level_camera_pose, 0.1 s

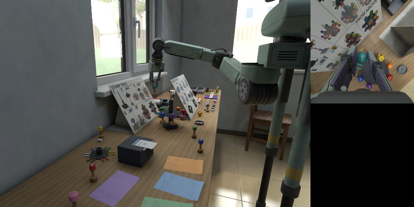R -5 187 1184, -10 96 25, 92 -1 38, 23. Base. Camera 436, 0 25 97, 100 0 0
R499547546490596525592499538023 B500500500

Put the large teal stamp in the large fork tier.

R497550539490596525592499539000
